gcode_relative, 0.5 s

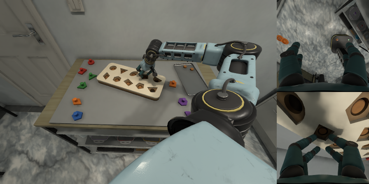R 484 -454 64, 36 -9 -93, 26 97 0, 28, tips 18 -22 131, 19 22 131, -19 15 129, -19 -15 129. L 382 421 247, 0 0 -100, 0 -100 0, 112, tips 19 66 131, 19 -66 131, -19 -66 131, -19 66 131. Base. Head -43 51. Camera 108 -52 546, 46 -43 -78, -68 -73 0

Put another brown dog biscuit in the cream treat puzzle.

T1 G91 G1 X-4.2 Y-8.4 Z12.8 A0.0 B0.1 C-1.5 S30.0
T1 M100 (thumb) 0.0 0.5 0.2
T1 M100 (index) 0.0 0.9 -0.3
T1 M100 (middle) 0.0 4.2 0.3
T1 M100 (ring) 0.0 -4.1 0.8
